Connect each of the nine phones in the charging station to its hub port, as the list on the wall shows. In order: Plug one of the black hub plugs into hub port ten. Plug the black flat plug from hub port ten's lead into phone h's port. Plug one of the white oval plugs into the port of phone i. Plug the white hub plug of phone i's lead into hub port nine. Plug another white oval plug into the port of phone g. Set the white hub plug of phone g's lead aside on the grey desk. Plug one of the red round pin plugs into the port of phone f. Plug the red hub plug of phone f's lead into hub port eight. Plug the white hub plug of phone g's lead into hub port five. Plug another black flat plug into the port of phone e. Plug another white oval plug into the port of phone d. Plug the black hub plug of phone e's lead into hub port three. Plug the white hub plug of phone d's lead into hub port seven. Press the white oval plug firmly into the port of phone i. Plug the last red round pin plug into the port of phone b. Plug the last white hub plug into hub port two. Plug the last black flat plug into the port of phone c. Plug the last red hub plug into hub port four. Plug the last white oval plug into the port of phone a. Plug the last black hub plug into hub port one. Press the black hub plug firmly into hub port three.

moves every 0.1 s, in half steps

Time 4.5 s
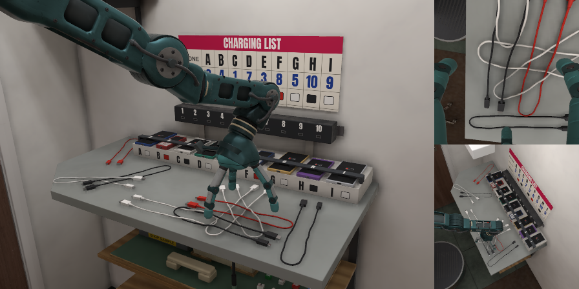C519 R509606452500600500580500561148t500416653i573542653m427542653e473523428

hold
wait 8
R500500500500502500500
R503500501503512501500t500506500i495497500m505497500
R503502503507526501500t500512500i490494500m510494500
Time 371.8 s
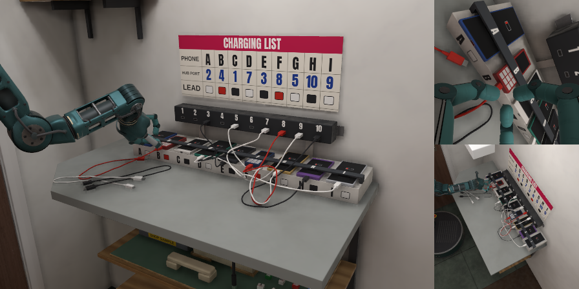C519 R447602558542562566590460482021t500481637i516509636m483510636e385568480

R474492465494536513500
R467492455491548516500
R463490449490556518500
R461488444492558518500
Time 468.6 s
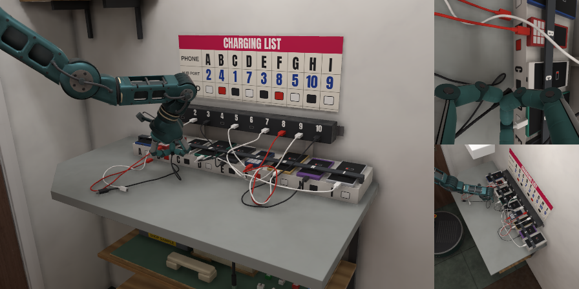C519 R463606539506584553588470537004t500485636i499500630m487508636e416539488

R512500538497554507500m508496494
R512500538498554505500
R512502533498548505500
R511502529500540504500
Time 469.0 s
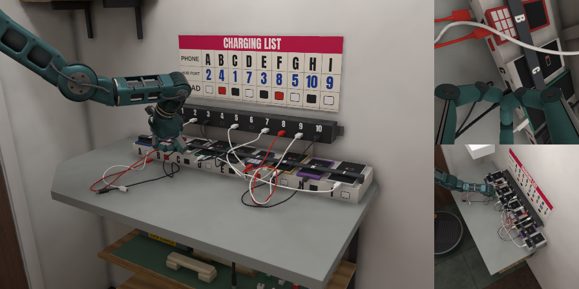C519 R466606547521586546597475502004t500485636i500500630m487508636e414541490

R509502524502532501500
R505504513503522499500
R493508495
R487512481500504500500
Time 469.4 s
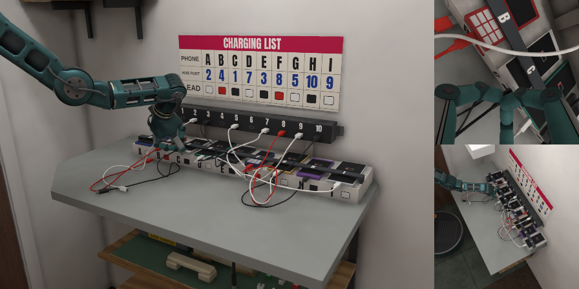C519 R466608548527586543596475489004t500485636i500500630m487508636e411543490

R488518482
R496520489
R497516497
R500506500
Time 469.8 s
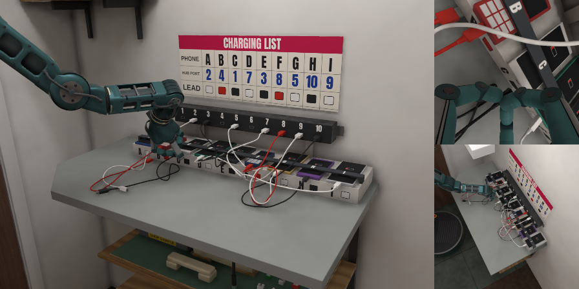C519 R465611546528586543596475488004t500485636i500500630m487508636e409546488

hold
hold
R498500505498496499500
R498500510498494499500
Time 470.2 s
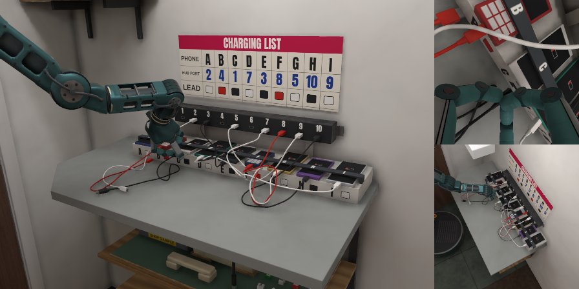C519 R465611547527586543596474490004t500485636i500500630m487508636e409545489

R501500512
R505498509
hold
R501498503
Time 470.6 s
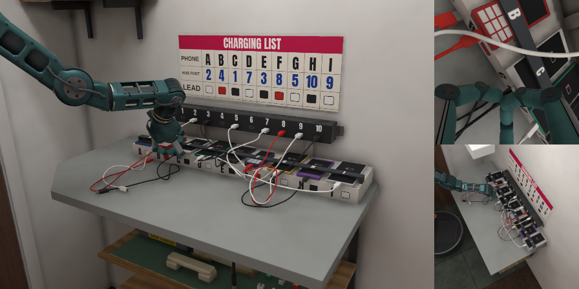C519 R466611548527586543596474491004t500485636i500500630m487508636e410543490

hold
R500502500
R501502503
R503500503
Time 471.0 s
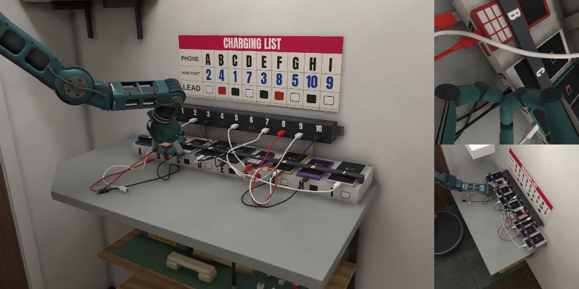C519 R466611548527586543596475491004t500485636i500500630m487508636e411543491

R503498503
R503498503
Ri499500500m509496494
Rt500508494i498499498m511495492
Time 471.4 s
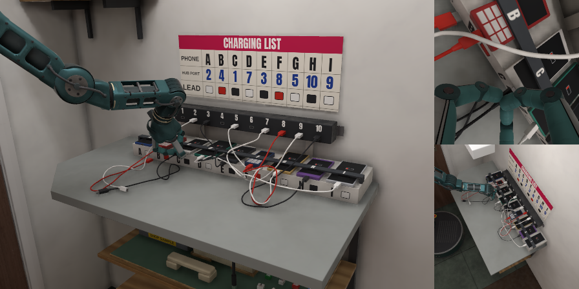C519 R466611548527586543596475491004t500485636i499500630m487508636e411542491

Rt500509493i497498497m513494491
Rt500511492i496497496m514493489
Rt500513491i493496494m518491486
R503500503t500514489i493496493m519490484
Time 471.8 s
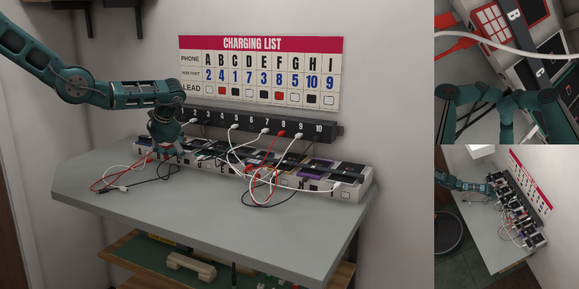C519 R466611549527586543596475491008t500485636i495497626m487508636e411542491

R504500506t500516489i493496495m521489483
R506498507i496498498m521489483
R507498510501500498500i499499501m521489483
R508498512513500490500
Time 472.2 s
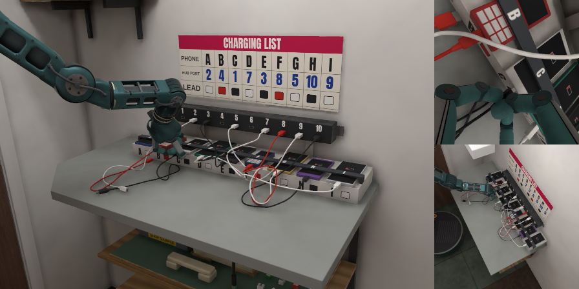C519 R466611549527586543596474491011t500486636i490494623m487508637e412542491

R508496512528500482500
R509494510534500478500t500516488m522489482
R509494510534500478500m522489482
R509496510529500480500m522489482
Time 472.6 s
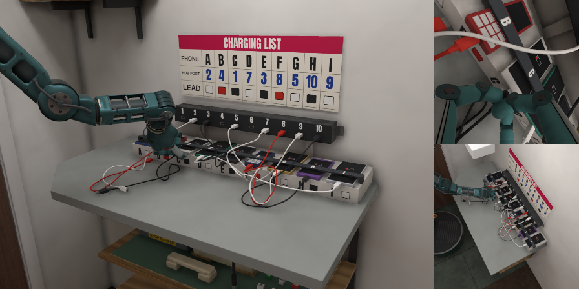C519 R466611550538569561592464484011t500486637i490494624m486508637e403551484

R509496510522500484500m521489483
R509496510513500490500m521489483
Rm521489483
Rm522489482
Rm522489482
Rm522489483
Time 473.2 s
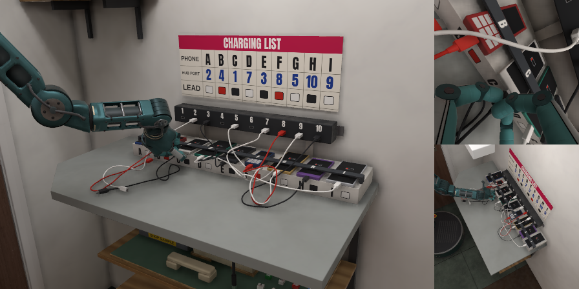C519 R466610550542563566590460481011t500486637i490494624m486508637e400554481

R510494513m522489483
R509494515m522489483
R511494516m522489483
R512494518m522489483
R514492519503500497500m522489483
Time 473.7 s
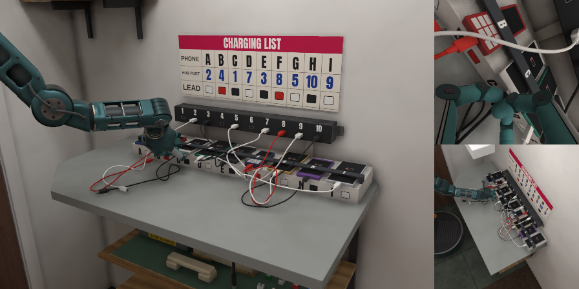C519 R467610550542563566590460481011t500486636i490494623m486508637e400553482

R514494519m522489482
Rm522489482
Rm522489482
Rm522489482
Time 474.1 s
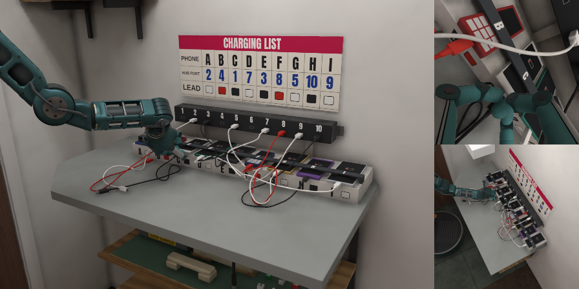C519 R467610551542562566590460481011t500486636i490494624m486508637e401553482

Rm522489482
Rm522489482
Rm522489482
Rm522490482
R504498506m522490482
R501498503m522490482
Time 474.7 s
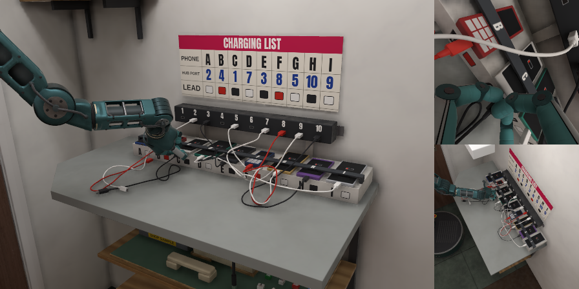C519 R468610551542562566590460481011t500486637i490494624m486508637e401553482

R500498500497500501500m522490482
R499500497494500504500m522490482
R497500497488500508500t500514489i502501501m520491484
R496498494482500512500t500510492i505503505m516494489
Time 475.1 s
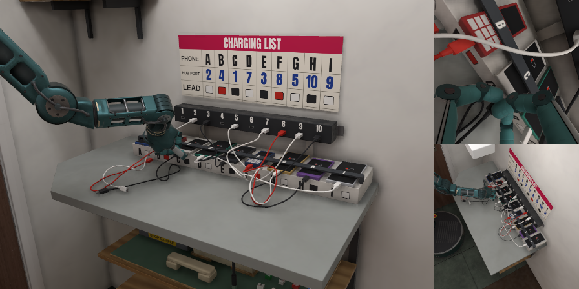C519 R467610551539568562591462483010t500486637i491495624m486508637e402552483

R497496497485500509500t500508494i507504507m514495491
Rt500508495i506504506m513496492
Rm513496492
R501500498499500502500m512496492
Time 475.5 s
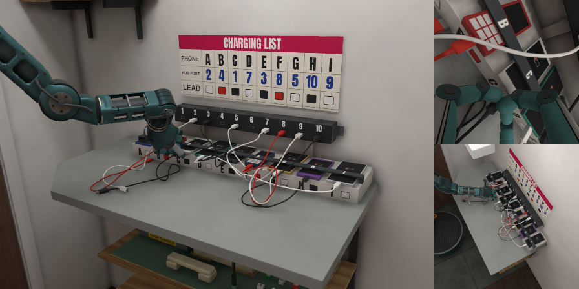C519 R467610550537572559592464485006t500486637i496498629m487508637e403551484

Rt500508494i502501502m512496492
R500500500m512496492
Rm512496492
Rm512496492
R499502502m512496492
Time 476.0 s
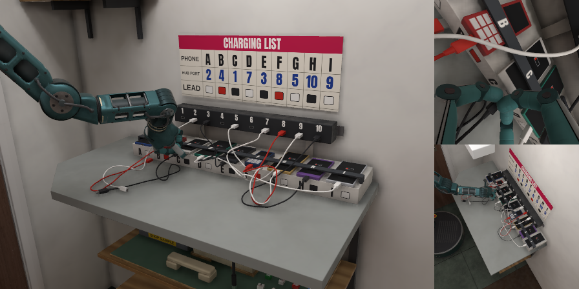C519 R467610550537572559592465485006t500486637i496498629m487508637e404551484

R502502505m512496492
R505500509m512496492
R504500506m512496492
R503500503m512496492
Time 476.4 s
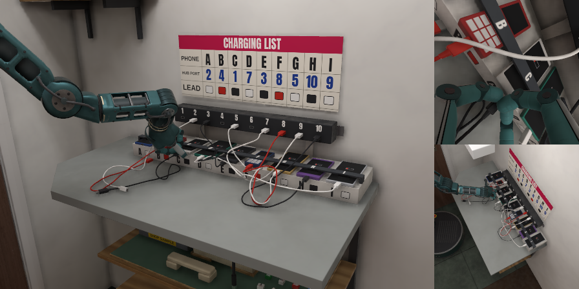C519 R467610552537572559592465485006t500486637i496498629m487508637e405550485

R501498503m512496492
Rm512496492
R499502502m512496492
Rm512496492
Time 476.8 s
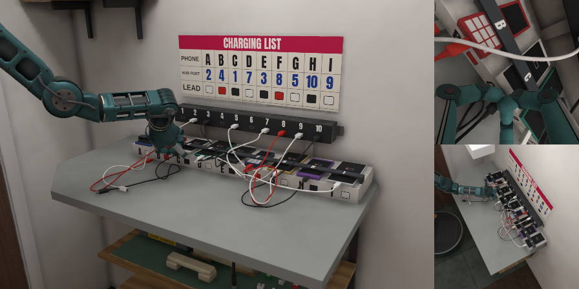C519 R467610552537572559592465485006t500486637i496498629m487508637e405549486

R501500503t500509493i501500501m513496492
R503498503i501501501m512496492
R505498504m513496492
Rt500511492i499499499m515495490
